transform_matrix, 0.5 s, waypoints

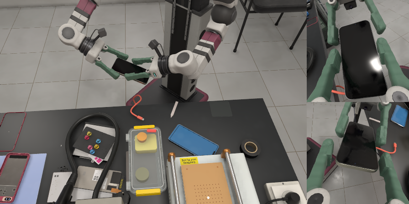R 381 40 94, -38 77 -51, 90 44 0, 86. L 360 87 91, 40 -83 -39, -90 -43 -1, 69. Camera 813 581 755, -46 -40 -79, -65 76 0
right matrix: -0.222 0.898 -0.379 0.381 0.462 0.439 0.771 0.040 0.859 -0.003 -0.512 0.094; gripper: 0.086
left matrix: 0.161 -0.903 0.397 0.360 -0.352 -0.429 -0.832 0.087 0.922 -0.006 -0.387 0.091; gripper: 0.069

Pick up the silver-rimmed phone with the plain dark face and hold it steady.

right matrix: -0.223 0.898 -0.378 0.380 0.461 0.439 0.771 0.041 0.859 -0.003 -0.513 0.094; gripper: 0.043
left matrix: 0.159 -0.903 0.399 0.360 -0.350 -0.429 -0.833 0.087 0.923 -0.007 -0.385 0.092; gripper: 0.060
